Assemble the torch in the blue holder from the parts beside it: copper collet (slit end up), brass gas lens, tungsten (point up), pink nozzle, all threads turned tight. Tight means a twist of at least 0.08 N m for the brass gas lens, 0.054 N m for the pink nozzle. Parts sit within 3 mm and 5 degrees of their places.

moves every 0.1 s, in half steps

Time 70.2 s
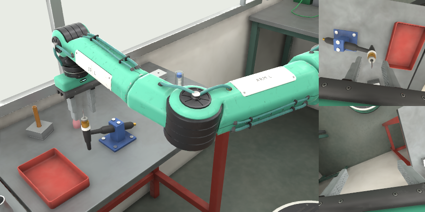C534 R581600570500600499416500446110e673557585 L441636445500600500427500431044e510594382

L494456518500492500500
L482472549500476500500
L467502577500456500500e460518586
L458536591500438500500e461518597
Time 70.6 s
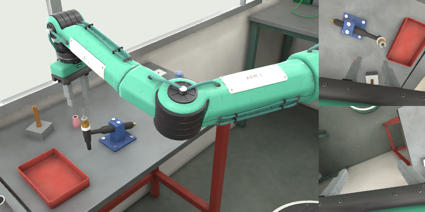C534 R581600571500600499416500446110e673557585 L436632457500600500446500416044e505597393

L458558596500426500500
L457566594500420500500
L462570585501426502500
L467576577499438503500
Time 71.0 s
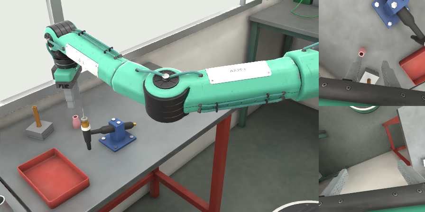C534 R581600571500600499416500446110e673557585 L427647477501600500499500400044e499602415

L476572556501458502500
L488558527501480502500
L496536506501492502500
hold
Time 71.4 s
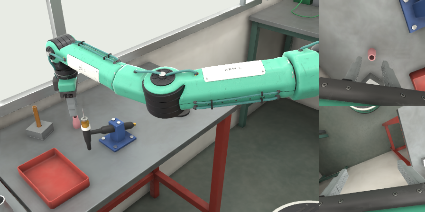C534 R581600570500600499416500446110e673557585 L424658483501600500514500401044e498607425

L504500498
hold
hold
L504516500
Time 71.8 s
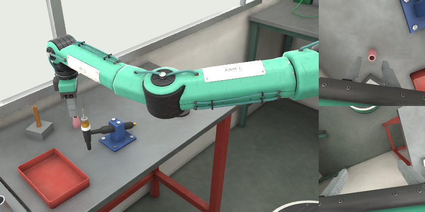C534 R581600571500600499416500446110e673557585 L424659483500600500513500401044e498607425

L504536500
L504546500
L503546501
L502538499
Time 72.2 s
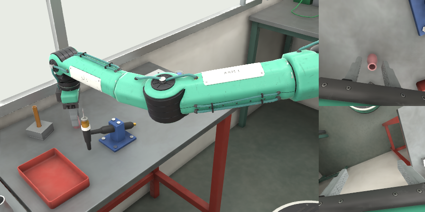C534 R581600570500600499416500446110e673557585 L424669483500600500513500401044e499611426

L504526498
L504512498
hold
hold
L504496500500500500473
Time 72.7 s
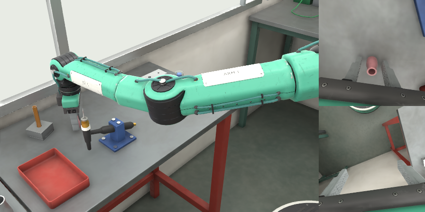C534 R581600570500600499416500446110e673557585 L424672483500600500513500401044e499612426

hold
hold
hold
L502492499
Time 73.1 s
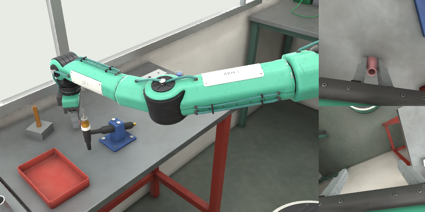C534 R581600571500600499416500446110e673557585 L424672483501600500513500401023e499612426

L504472498501496502493e495486504
L504446498501488502504e497476497
L508416492500466500500
L511392485499444498500
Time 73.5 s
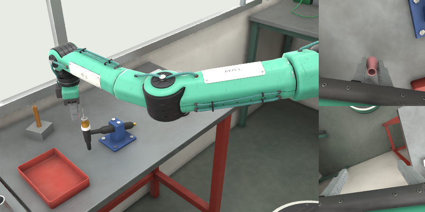C534 R581601570500600499416500446110e673557585 L424662482500600500526500403023e499608424

L516382471500426500500
L521384458500414500500
L530394442502406499500
L538408430501404497500
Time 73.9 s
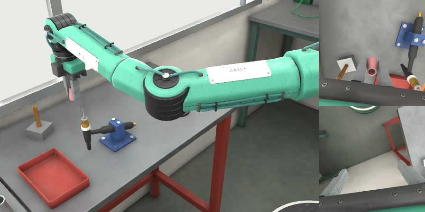C534 R581600571500600499416500446110e673557585 L428637474499600500578501437023e499601414

L544422414499406498500e517478421
L547438406499412498500e525476409
L549454401500424500500
L548472408500440500500
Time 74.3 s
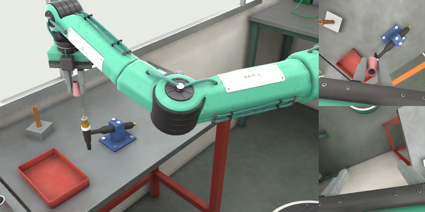C534 R581600570500600499416500446110e673557585 L436624456499600500600501491023e505596393

L534502436501464497500
L517522469501486497500
L507520491
hold
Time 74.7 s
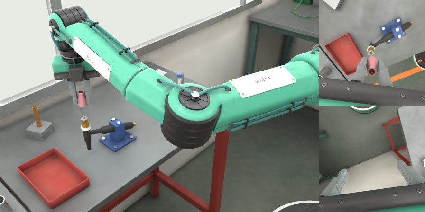C534 R581600571500600499416500446110e673557585 L442626445500600500599500514023e509595384

hold
hold
hold
L503498501
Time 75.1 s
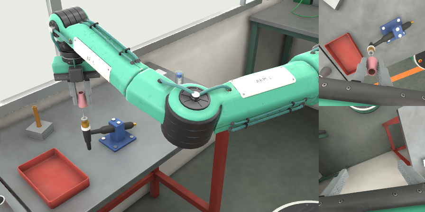C534 R581600570500600499416500446110e673557585 L442626445500600500599500514023e509594383

L501502502
L500506500
L500508500
L500508500
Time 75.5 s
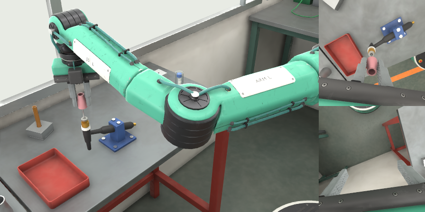C534 R581600571500600499416500446110e673557585 L441628445500600500599500514023e509595383

L502508499
L504508500
L504506500
L502508499
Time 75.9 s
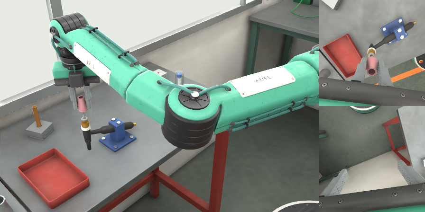C534 R581600570500600499416500446110e673557585 L441630445500600500599500514023e509595383

L502508499
L504508498
L504508498
L504508498
